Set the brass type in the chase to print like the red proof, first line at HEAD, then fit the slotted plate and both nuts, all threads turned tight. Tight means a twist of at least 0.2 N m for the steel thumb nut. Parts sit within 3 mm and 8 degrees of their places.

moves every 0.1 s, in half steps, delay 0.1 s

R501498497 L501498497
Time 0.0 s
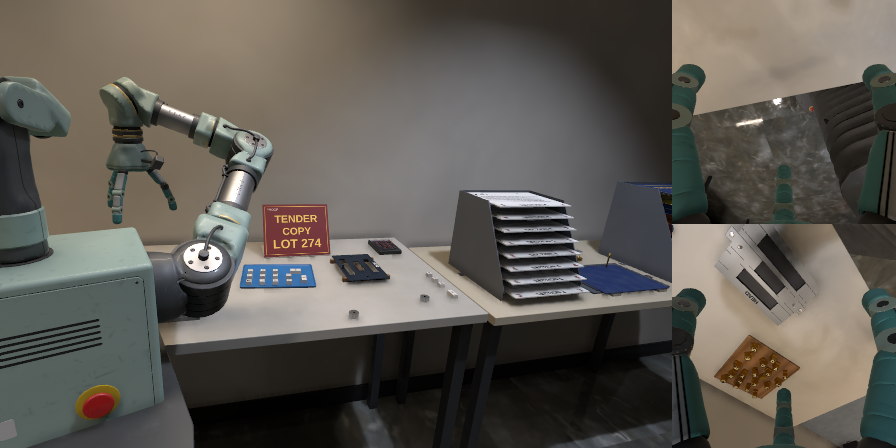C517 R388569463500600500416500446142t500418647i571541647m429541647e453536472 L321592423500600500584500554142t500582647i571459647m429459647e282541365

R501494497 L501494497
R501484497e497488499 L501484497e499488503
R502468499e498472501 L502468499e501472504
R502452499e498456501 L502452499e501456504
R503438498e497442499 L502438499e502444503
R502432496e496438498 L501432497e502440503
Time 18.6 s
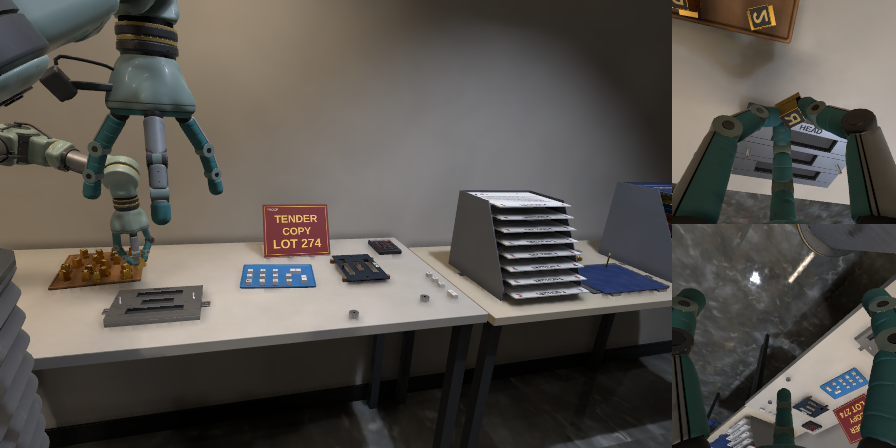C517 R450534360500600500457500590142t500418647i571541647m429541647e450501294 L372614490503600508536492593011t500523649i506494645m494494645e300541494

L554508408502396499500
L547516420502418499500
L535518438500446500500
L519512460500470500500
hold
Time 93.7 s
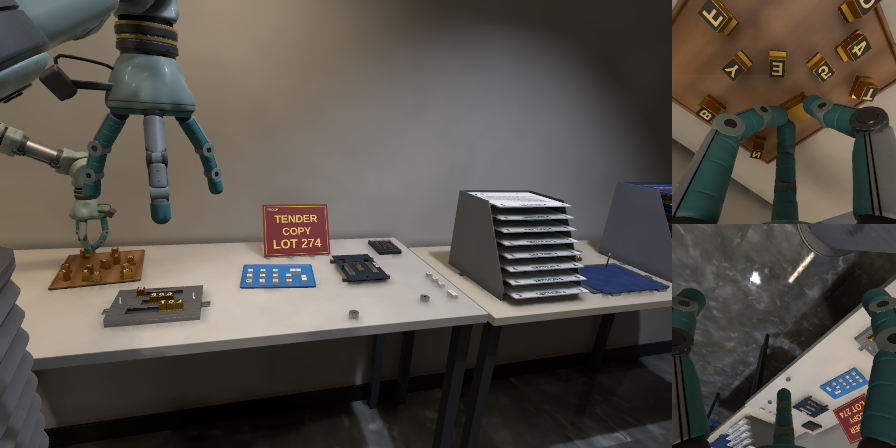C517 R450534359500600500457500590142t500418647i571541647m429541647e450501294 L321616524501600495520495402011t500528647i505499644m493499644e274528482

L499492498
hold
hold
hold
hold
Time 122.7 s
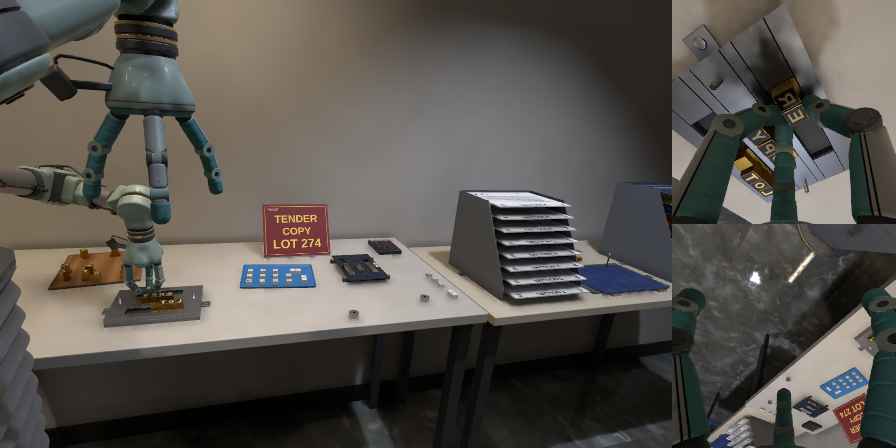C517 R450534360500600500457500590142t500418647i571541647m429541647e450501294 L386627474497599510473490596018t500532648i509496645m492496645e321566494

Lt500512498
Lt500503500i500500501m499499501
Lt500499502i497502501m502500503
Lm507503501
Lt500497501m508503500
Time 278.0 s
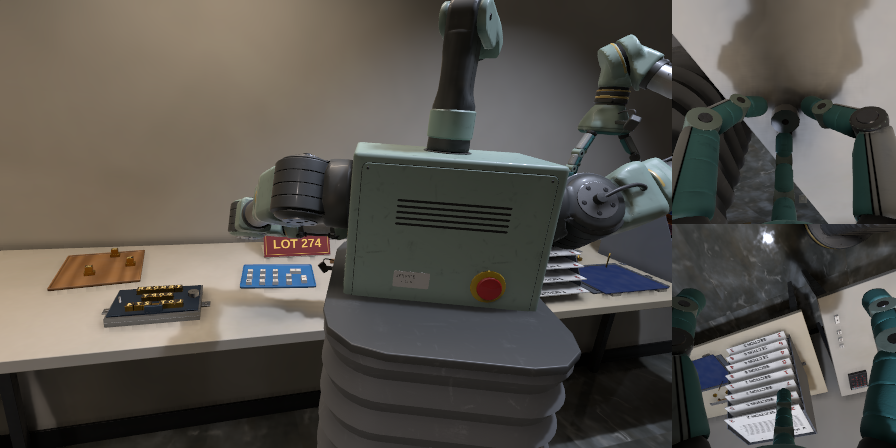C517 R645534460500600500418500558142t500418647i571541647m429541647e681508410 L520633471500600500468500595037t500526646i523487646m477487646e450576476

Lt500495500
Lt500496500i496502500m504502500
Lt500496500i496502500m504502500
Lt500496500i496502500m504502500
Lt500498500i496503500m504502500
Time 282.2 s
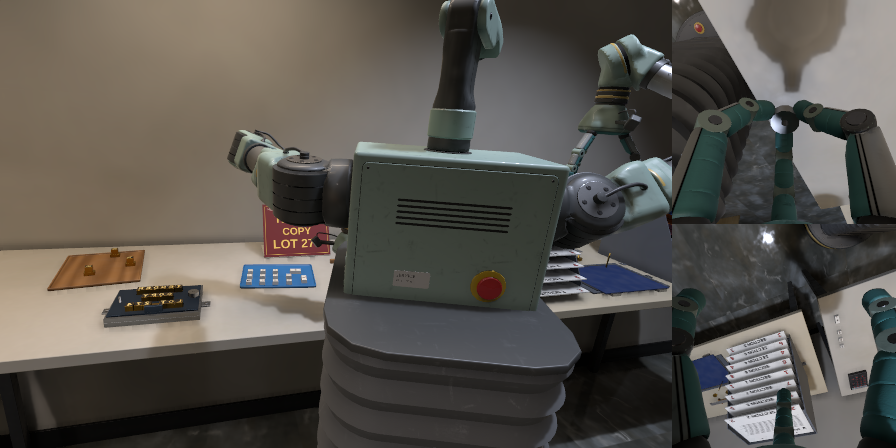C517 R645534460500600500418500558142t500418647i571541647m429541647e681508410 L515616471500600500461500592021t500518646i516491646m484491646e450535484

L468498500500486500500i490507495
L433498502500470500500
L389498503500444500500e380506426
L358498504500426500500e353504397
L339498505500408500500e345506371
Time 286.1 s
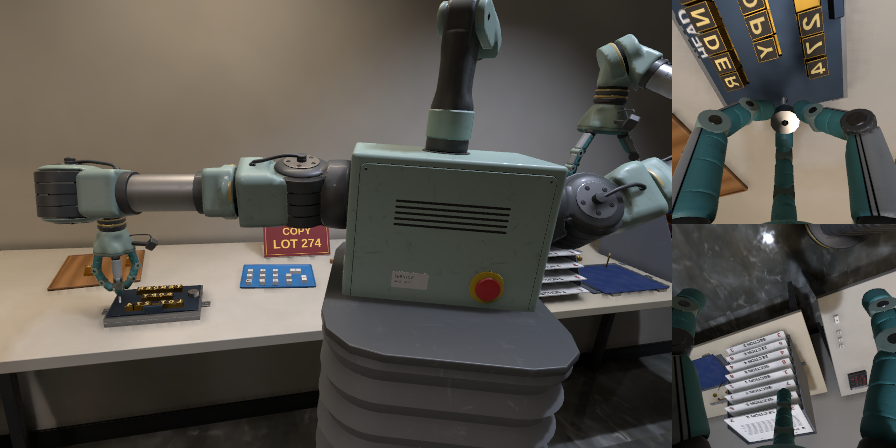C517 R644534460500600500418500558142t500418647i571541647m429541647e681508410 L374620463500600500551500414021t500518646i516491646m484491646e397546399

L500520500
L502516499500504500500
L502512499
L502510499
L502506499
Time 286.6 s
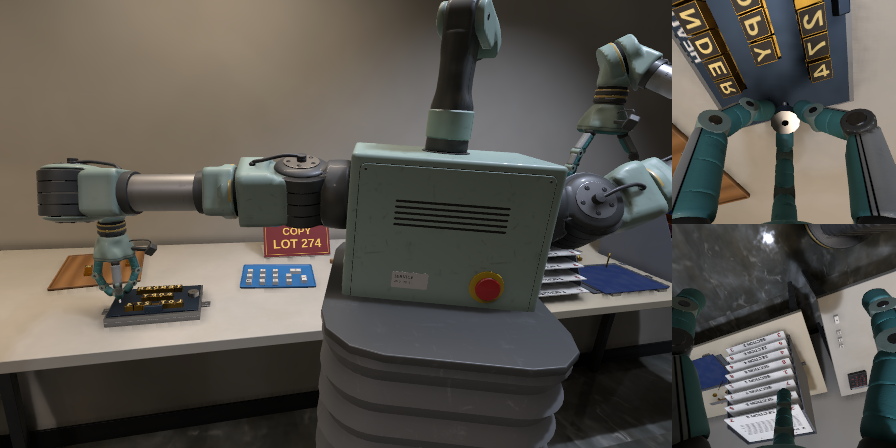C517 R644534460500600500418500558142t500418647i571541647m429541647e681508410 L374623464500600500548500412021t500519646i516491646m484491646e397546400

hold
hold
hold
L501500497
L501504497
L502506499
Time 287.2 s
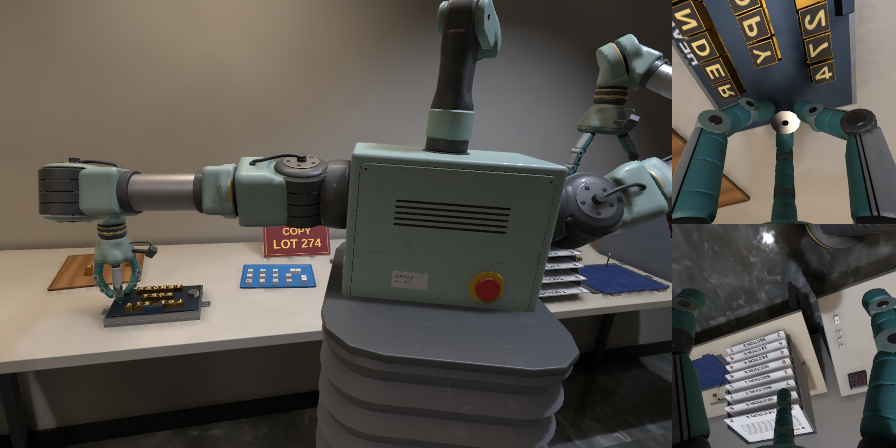C517 R644534460500600500418500558142t500418647i571541647m429541647e681508410 L373625464500600500548500412021t500519646i516491646m484491646e397546400

L502506499500508500500
L503502498500550500500
L503500498500598500500
L503498498500636500500i491507495m511506495
L503498498500652500500e501498502
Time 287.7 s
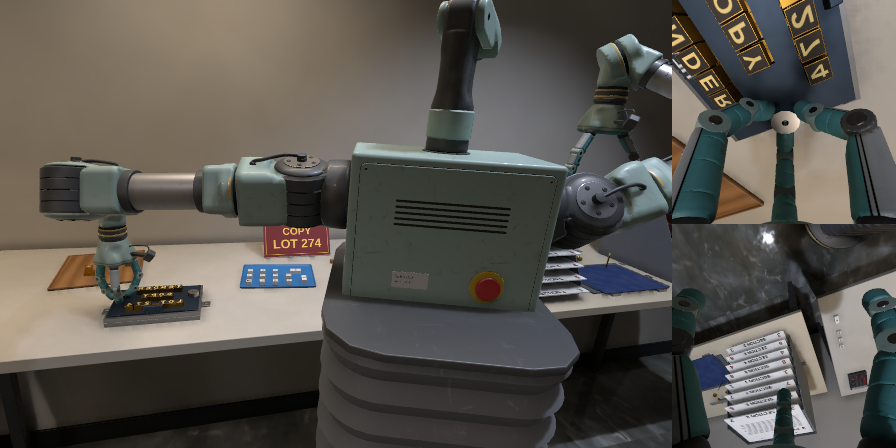C517 R644534460500600500418500558142t500418647i571541647m429541647e681508410 L374626464500600500520500402021t500519646i515491646m483492646e397545401

L503498498502658499500
L502498496502660499500
L502498496500662500500
L502498496500662500500
L502498496500662500500e501498504
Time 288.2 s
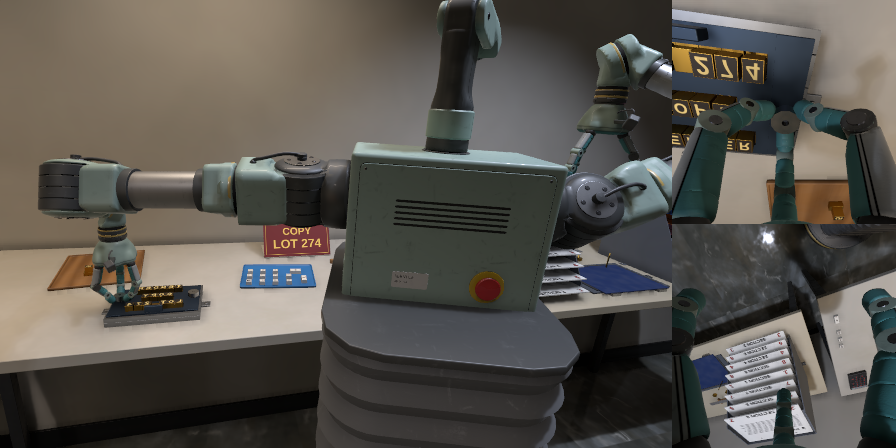C517 R644534460500600500418500558142t500418647i571541647m429541647e681508410 L374626463500600500423500436021t500519646i515491646m483492646e397544401

L502498496500662500500
L502498496500662500500
L502498496500662500500
L502498496500660500500e501498502
L501498497500660500500
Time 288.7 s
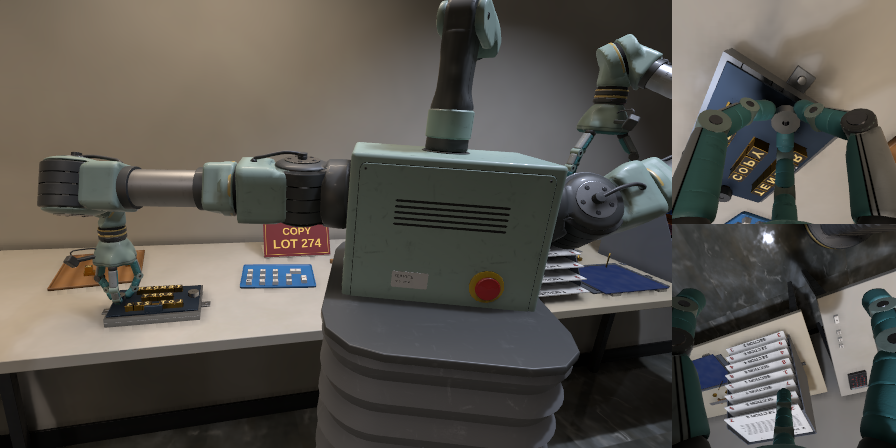C517 R644534460500600500418500558142t500418647i571541647m429541647e681508410 L374626463500600500409500540021t500519646i515491646m483492646e397543401

L501498497502660499500
L501498497502662499500
L501498497500662500500i492507496m511505495e501496504
L501498497500662500500
L502498499500662500500
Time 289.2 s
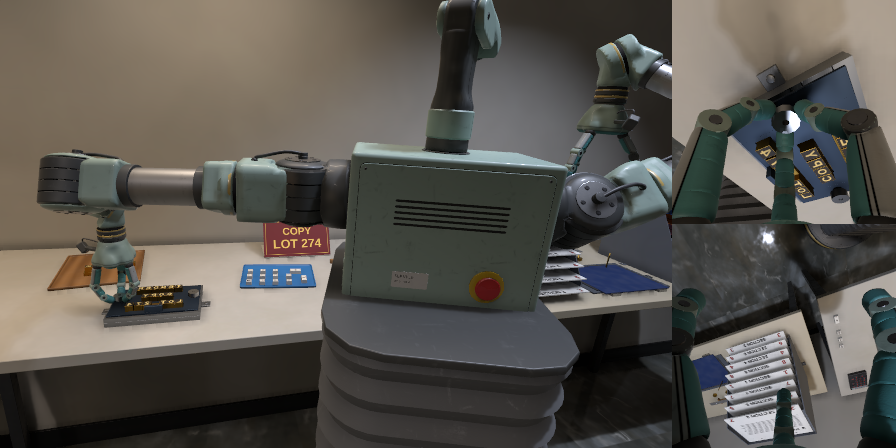C517 R644534460500600500418500558142t500418647i571541647m429541647e681508410 L373626463500600500484500599021t500519646i516492646m484492646e397543401

L502498499500662500500
L502498499500662500500e502502503
L502498499500660500500t500490496i490507495m509507495
L502498499500660500500
L502498499500660500500
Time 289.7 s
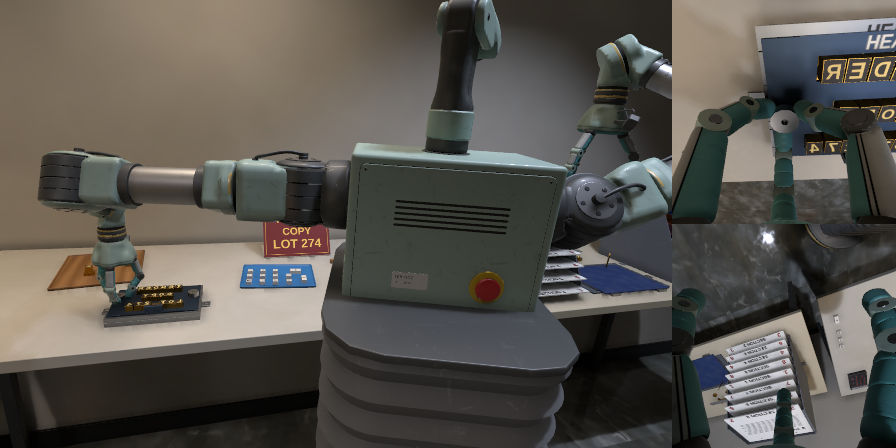C517 R644534460500600500418500558142t500418647i571541647m429541647e681508410 L373626463500600500587500550021t500519646i517492646m485491646e397542402

L502498499502662499500
L502498499500656500500
L502498499500622500500
L502498499500580500500
L502498499500548500500
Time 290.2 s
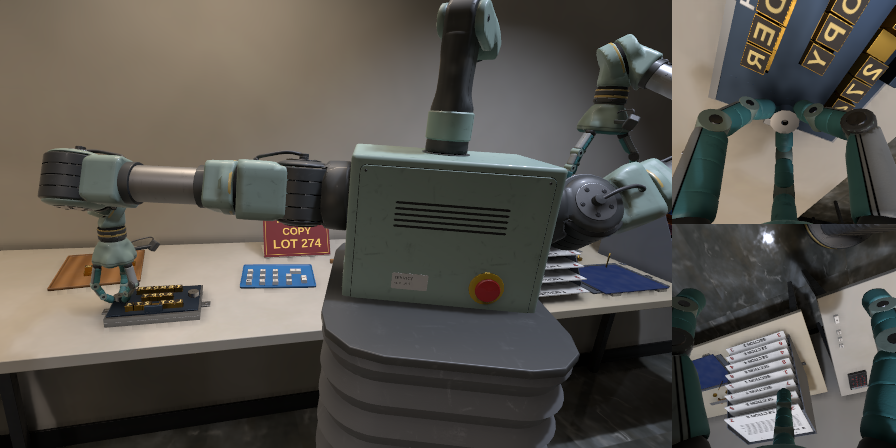C517 R644534460500600500418500558142t500418647i571541647m429541647e681508410 L373626464500600500591500459021t500519646i516492646m484491646e397541403

L501498497500532500500
L501498497500528500500
L502498499500528500500
L501498497500526500500
L501498497500520500500
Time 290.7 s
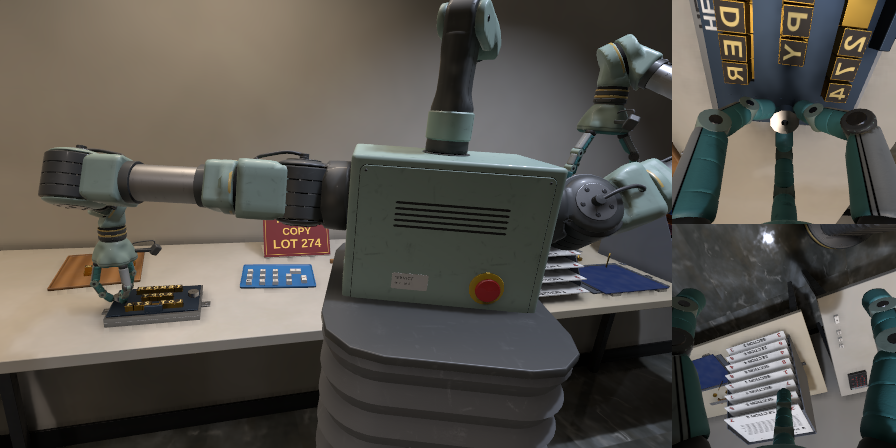C517 R644534460500600500418500558142t500418647i571541647m429541647e681508410 L373626464500600500575500434021t500519646i516492646m484491646e397541403

Li490506495e499486506
Le502488506
L502498499
hold
hold
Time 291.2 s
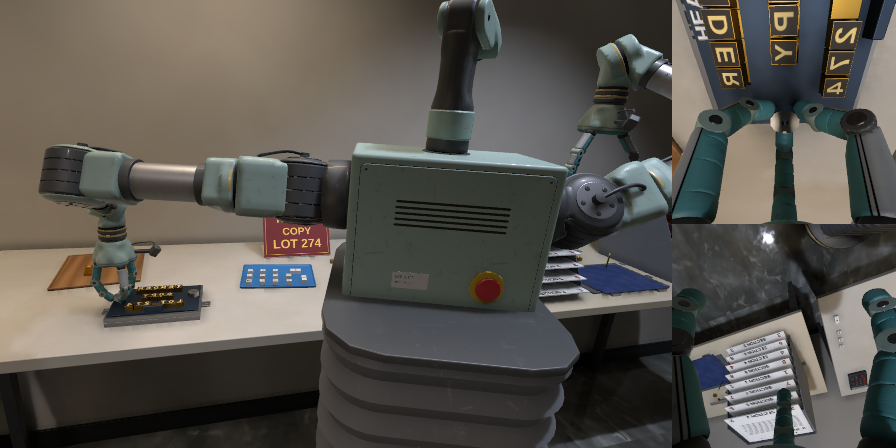C517 R644534460500600500418500558142t500418647i571541647m429541647e681508410 L373626464500600499570499429021t500519646i516491646m484491646e397540403

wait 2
Lt500495498i495503498m505504498
Lt500501500i499500500m501500500
Lt500502500i501499500m499499500
Lt500502500i502499500m498499500
hold
Lt500501500
L502496496503476501500i501499500
L504492495503432501500i501499500m499499500
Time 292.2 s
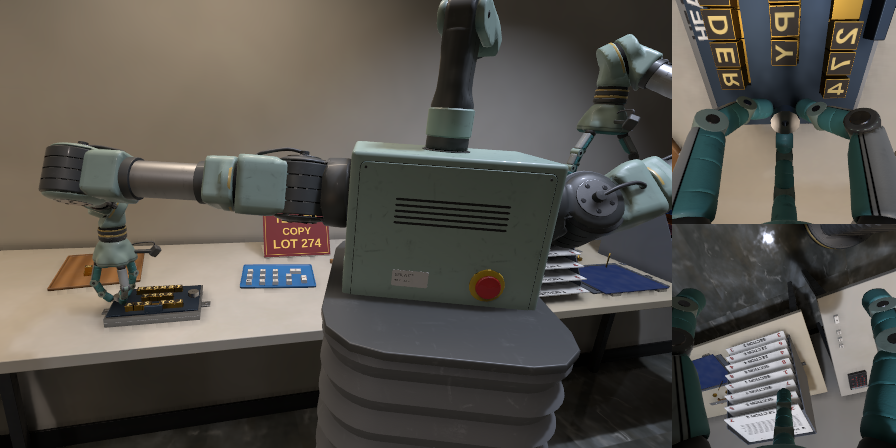C517 R644534460500600500418500558142t500418647i571541647m429541647e681508410 L373626464500600499570499429026t500522646i518490646m482490646e397539404

L503490493503388501500t500501500i501499500
L502492496500360500500
L502494496500350500500
L502496499500348500500i501500500
L502496499502348499500
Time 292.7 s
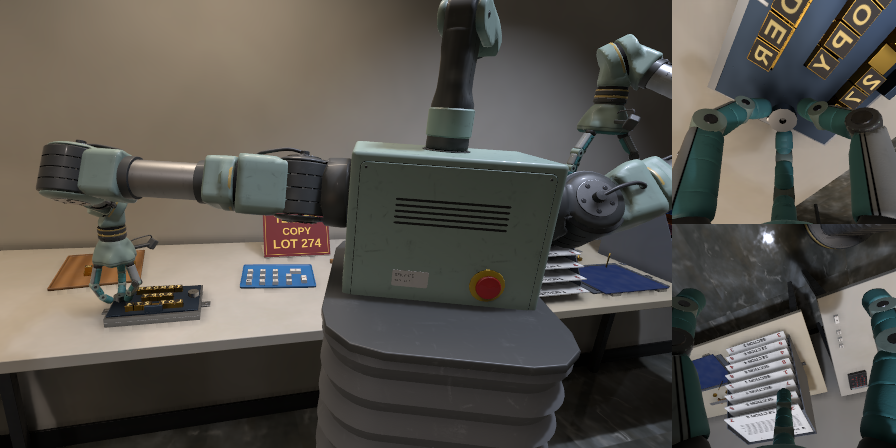C517 R644534460500600500418500558142t500418647i571541647m429541647e681508410 L374626463500600500599500489029t500523646i519489646m481489647e397539403

L501496497502348499500e499504498
L501496497502346499500
L501496497500346500500
L502496499500346500500
L502496499500346500500
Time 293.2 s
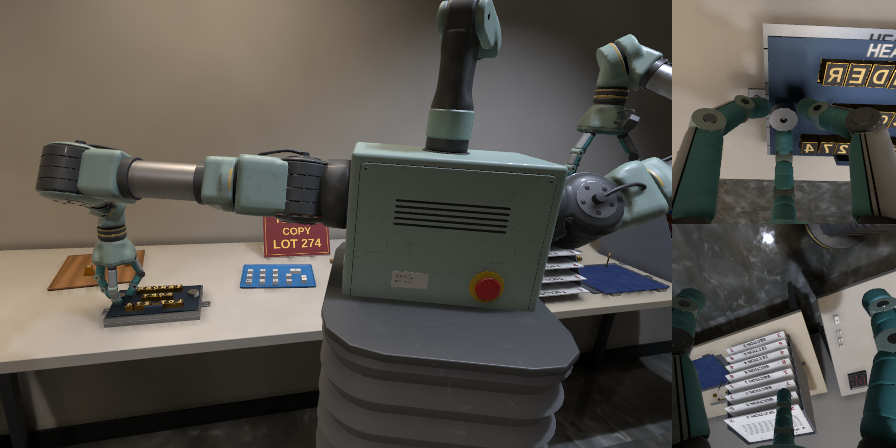C517 R644534460500600500418500558142t500418647i571541647m429541647e681508410 L374625463500600501550500586029t500523646i520489646m481489647e397539402

Re499500503 L502496499502346499500e500508500
L502496499502348499500
L501496497502348499500
L502496496502348499500
L502496496500346500500
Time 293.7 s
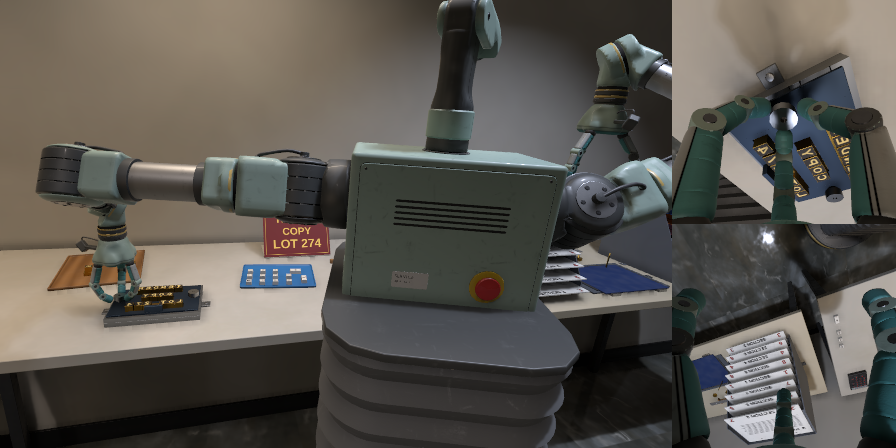C517 R644534460500600500418500558142t500418647i571541647m429541647e681508411 L374625464500600501460499592029t500523646i520489646m481489647e397540402

L502496499502346499500
L502496499501346497500e498506504
L502498499501346497500
L502498499501346497500
L501496497500346500500
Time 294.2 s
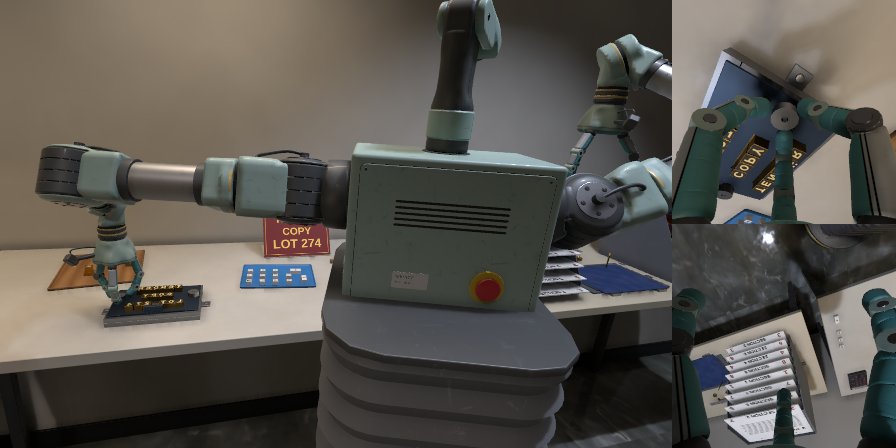C517 R644534460500600500418500558142t500418647i571541647m429541647e681508410 L374625463500600501401500510029t500523646i520489646m481489647e397540402

L501496497500346500500
Re501500504 L501496497500348500500e500508500
L502496499502348499500
L502496499502348499500
L502498499501346497500
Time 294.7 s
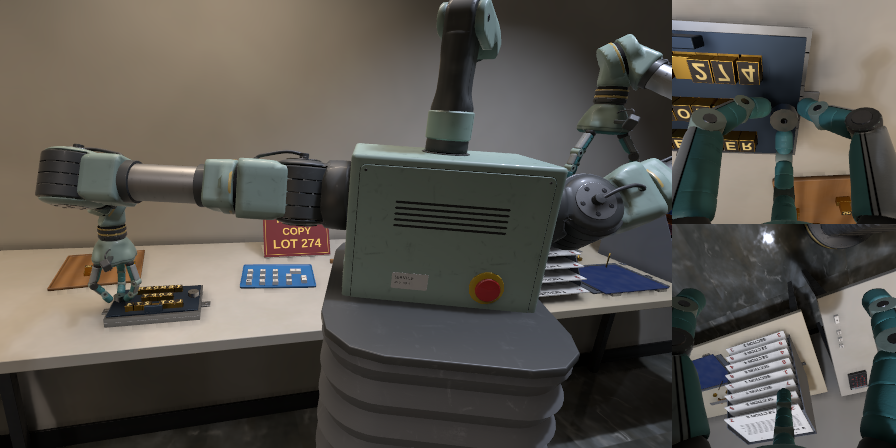C517 R644534460500600500418500558142t500418647i571541647m429541647e681508411 L374625464499600501450500413029t500523646i520489646m481489647e397541401

L502502496501346497500
L502502499499372498500
L502500499500416500500
L502498499
hold
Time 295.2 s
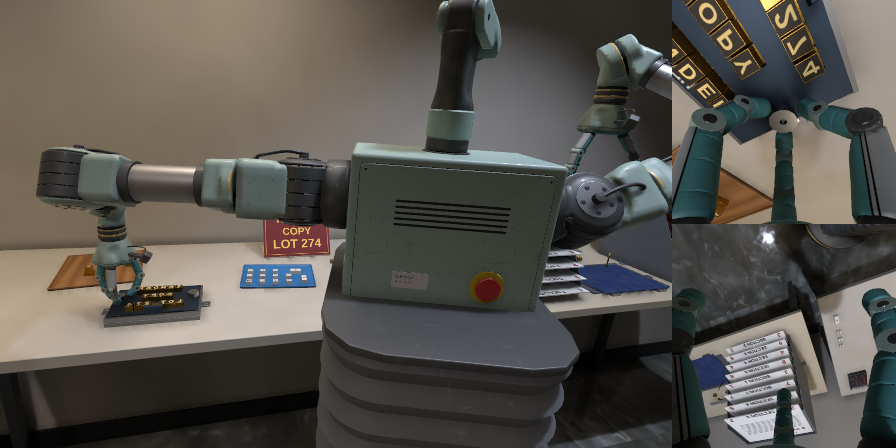C517 R644534460500600500418500558142t500418647i571541647m429541647e681508411 L374626463500600500534500406029t500523646i520489646m481489647e397541402

hold
hold
Lt500497500i496502500m504502500
Lt500496500
Lt500496500i496502500m504502500
Lt500496500i496502500m500500499
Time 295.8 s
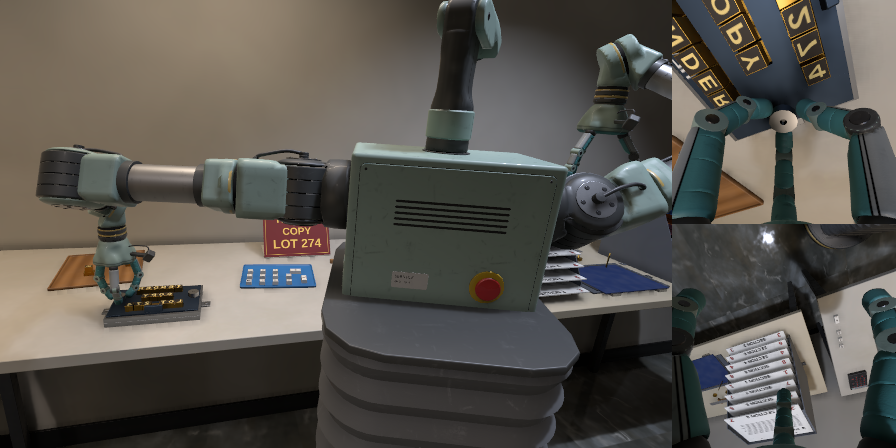C517 R644534460500600500418500558142t500418647i571541647m429541647e681508411 L374626463500600500537500407025t500520646i518490647m482490647e397541402

Lt500499499i497502498m504502498
Lt500495498i492504496m509505496
L502498499500508500500t500494497i491505495m511506495
L502498499500550500500
L502496499500598500500m509505496e501502502
L502496499501638502500
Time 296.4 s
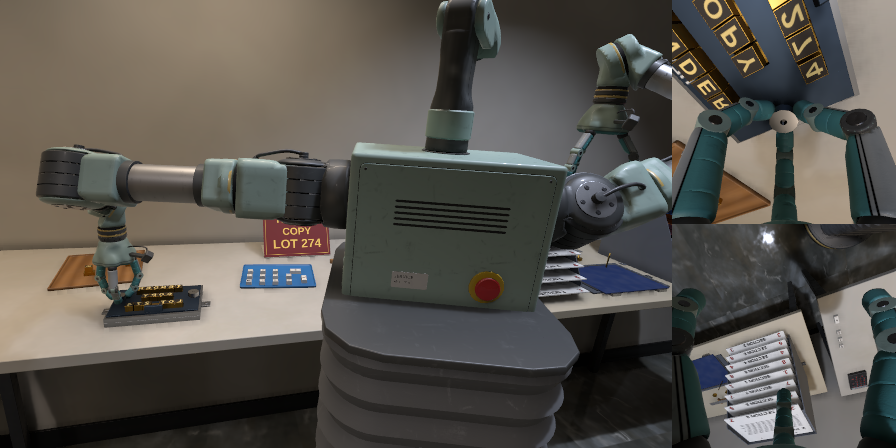C517 R644534460500600500418500558142t500418647i571541647m429541647e681508411 L374626463500600500525500403021t500518646i516491646m483491646e397541402

L501496497501656502500m510503496
L502496496501662502500t500494497m511503496
L503496498498662501500t500493497i491506495m512504495
Re501500504 L503496498498664501500t500492496i489507494m513505494e499502503
L503496498498664501500m514506493
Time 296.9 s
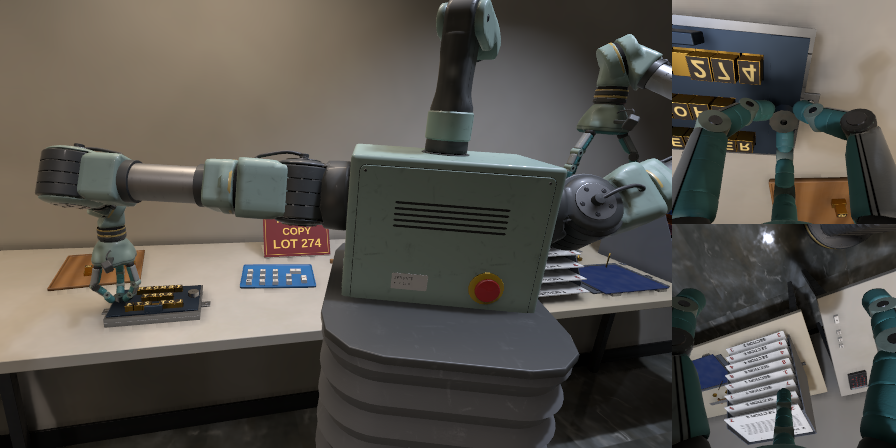C517 R644534461500600500418500558142t500418647i571541647m429541647e681509411 L374626463500600500421500439021t500518646i515491646m483491646e397540402

L503496498501664502500m514505494
L503496498501664502500
L503496498501664502500
L503496498498664501500
L503496498498664501500e498500504
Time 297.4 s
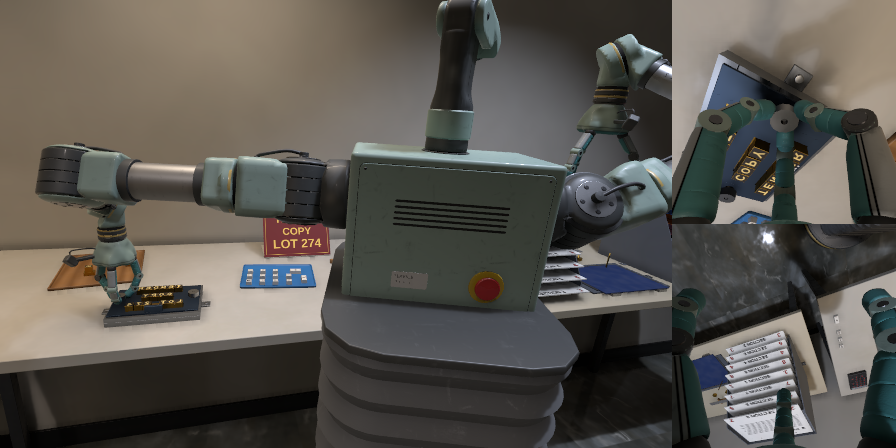C517 R644534460500600500418500558142t500418647i571541647m429541647e681509411 L374626463500600501411500545021t500519646i516492646m484492646e397540402

L503496498499664503500
L502496496501664502500
L502496496501664502500
L501496497500664500500
L501496497498664501500e499502503
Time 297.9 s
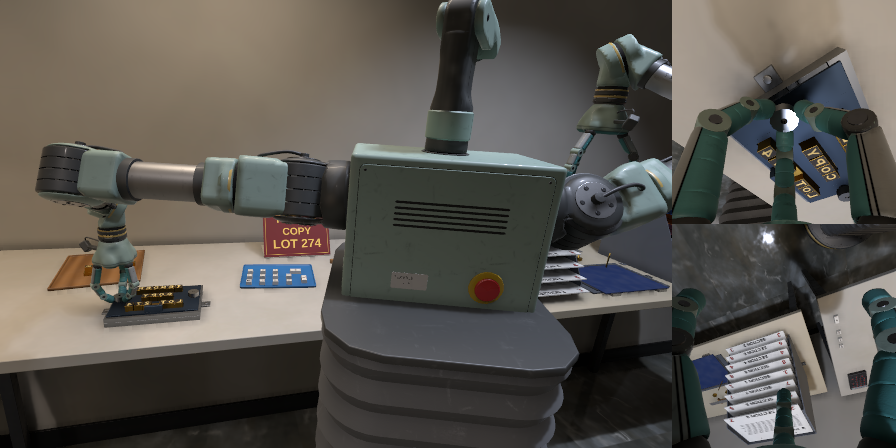C517 R644534460500600500418500558142t500418647i571541647m429541647e681509411 L374626463500600501490499600021t500519646i516492646m484492646e397539402

L502496499498664501500
L503496498501664502500
L503496498501664502500
L502496496501664502500
L502496499498664501500
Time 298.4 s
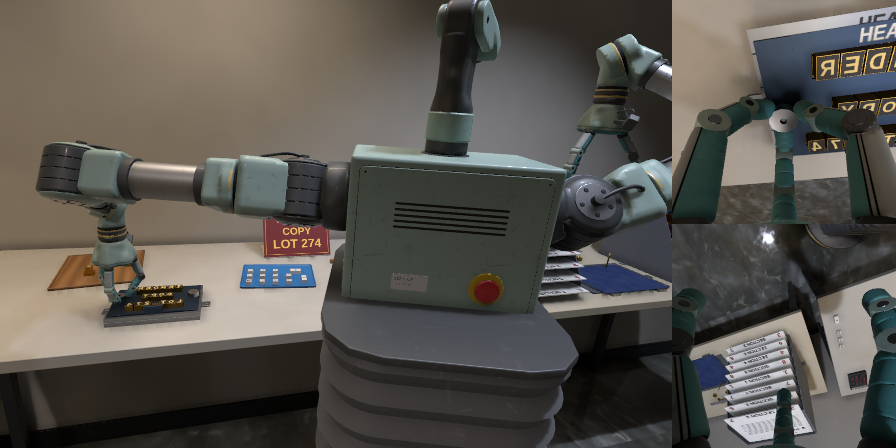C517 R644534460500600500418500558142t500418647i571541647m429541647e681509411 L374626463500600501585500552021t500519646i516492646m484491646e397539402

Re501500504 L502496499498664501500e499502503
L502496499500664500500
L502496499500656500500
L503496498500614500500
hold
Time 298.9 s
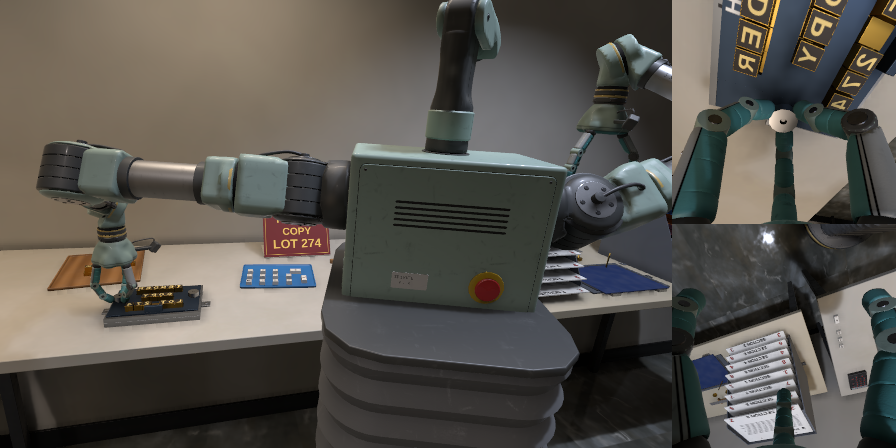C517 R644534460500600500418500558142t500418647i571541647m429541647e681509411 L374626463500600500581500441021t500518646i516491646m484491646e397539403

L503496498500526500500t500494498i492505496m509502496
Li491505496
Lt500495498i492505496
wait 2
Lt500497499i496503498m505502498
Lt500499500i499500500m500500501
Lt500502500i501499500m499499500
Lt500502500i502499500m498499500
hold
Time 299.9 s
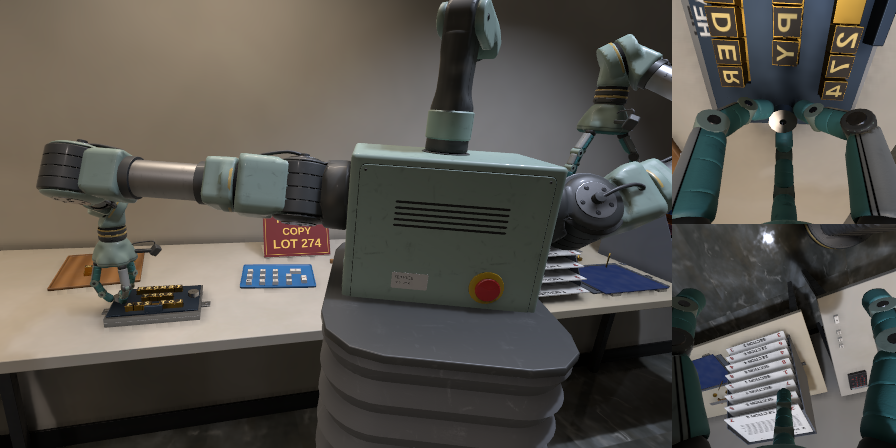C517 R644534460500600500418500558142t500418647i571541647m429541647e681509411 L374626463500600500574500432026t500520646i518490646m481489647e397538403

hold
L501496497501474502500
L501492497500426500500
L501490497500380500500
Re499498503 L502492499502352499500t500501500e501506497
L502494499502340499500
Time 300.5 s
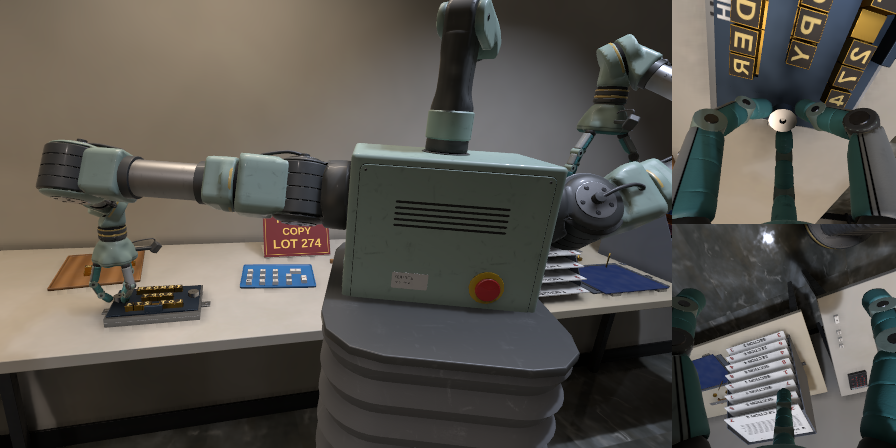C517 R644534460500600500418500558142t500418647i571541647m429541647e681509411 L374625463500600500594500466027t500521646i519489646m481489647e397538403

L502496499502336499500t500501500i500499500
L501498497500336500500t500501500m499499500
L501498497500336500500
L501498497500336500500
L502496499502336499500e499506498
